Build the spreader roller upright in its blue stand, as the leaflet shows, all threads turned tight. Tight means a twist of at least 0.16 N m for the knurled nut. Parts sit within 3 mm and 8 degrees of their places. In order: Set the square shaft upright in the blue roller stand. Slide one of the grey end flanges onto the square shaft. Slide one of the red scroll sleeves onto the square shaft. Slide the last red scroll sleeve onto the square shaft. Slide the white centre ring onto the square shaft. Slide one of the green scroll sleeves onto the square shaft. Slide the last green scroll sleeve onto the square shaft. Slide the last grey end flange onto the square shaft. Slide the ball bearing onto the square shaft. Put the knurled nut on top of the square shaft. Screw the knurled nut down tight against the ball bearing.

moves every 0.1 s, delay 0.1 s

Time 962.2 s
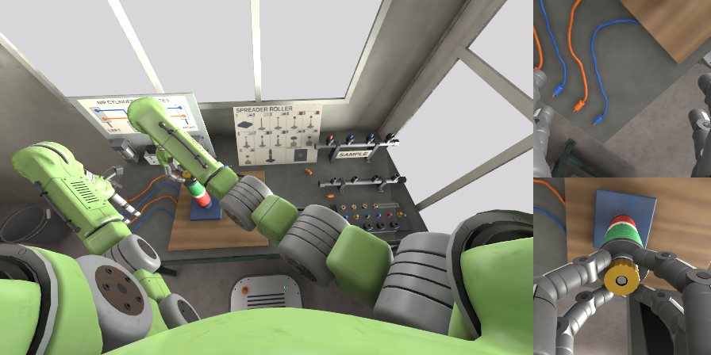C558 R433639340499600500598501520015t518484647i518516647m482516646r482484647e491599294 L378651318505600505571500429126t518574647i518426647m482426647r482574647e429609263

R502499498500533500500i500496500
R502499499500546500500t500501499i500497498m500498499r500504498
R502499499500552500500t500504497i500492496m500492496r500509496
R502499499500553500500t500509496i500487494m500486494r500513494
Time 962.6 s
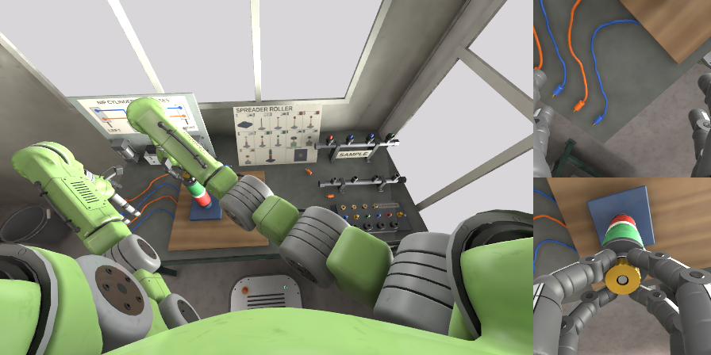C558 R433639340500600500593500464008t518487647i518512646m482513646r482489646e492598293 L378651318505600505571500429126t518574647i518426647m482426647r482574647e429609263

R502498498500553500500t500511495m500485493r500513494
R502498498501554500500
R501498499501554500500t500508497i500488495m500487495r500513494
R501497499500553500500m500488495e500494501
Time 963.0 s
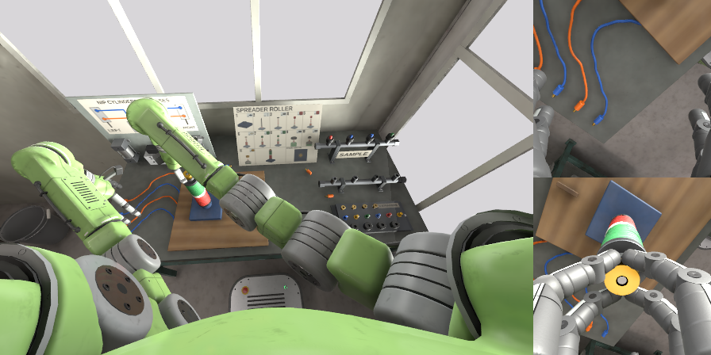C558 R433639339500600501538501408000t519492644i518508645m482509644r482492645e492596292 L379651318505600505571500429126t518574647i518426647m482426647r482574647e429609263

R502497498500553501500
R502498499500554500500t499507497i500488494m500488495r500514494
R501498499500554500500
R501498499500553500500i500489496m500489496r500512495
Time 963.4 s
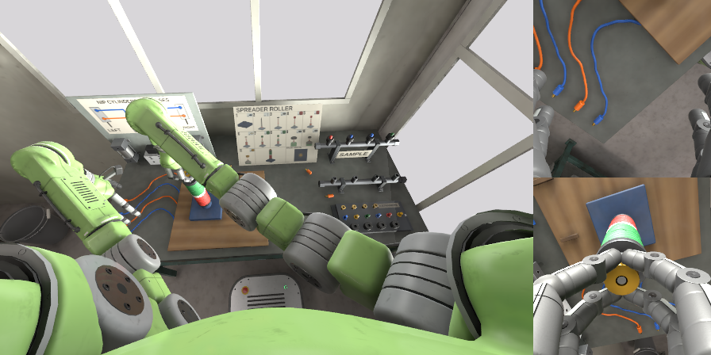C558 R433639340501600500460501408000t519493645i518507645m482508645r482492645e492593292 L379650318505600505571500429126t518574647i518426647m482426647r482574647e429609263

R502498498500553500500t499506498i500490496m500490496r500511495
R502498498501553500500t499505498i500491496m500491496e501494500
R502498499501553500500t499504498i500492496m500492497r500509496
R501498499500554501500t499503499i500494498m500494498r500507498
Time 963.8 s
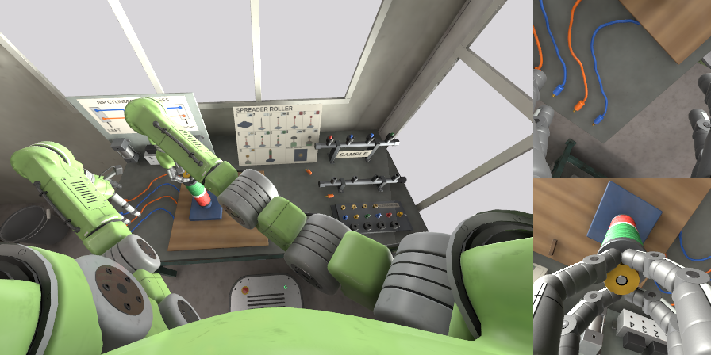C558 R433639339501600501410501456000t519493645i518507645m482508645r482492645e493590292 L379651318505600505571500429126t518574647i518426647m482426647r482574647e429609263

R502498499500554501500t499502499i500496498m500496498r500505498
R502498498500553500500t499501500i500497499m500497499r500504498e500492501
R502499499500553500500t499501500i500498499m500498499r500503498
R501499499500553500500t499500500i500499500m500499500r500502499
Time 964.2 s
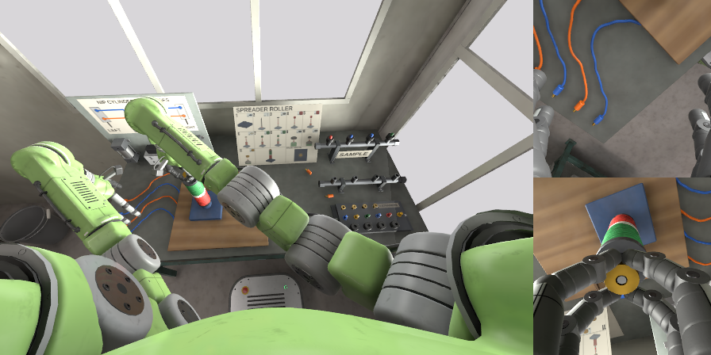C558 R433639339501600500406501535000t519492645i518508645m482509645r482491646e493587292 L378651318505600505571500429126t518574647i518426647m482426647r482574647e429609263

R502499498500553500500
R502499498501554500500t499499500i500500501m500500501r500501500e500496500
R502499499501554500500e500501501
R502499499500553500500i500501500e500501501
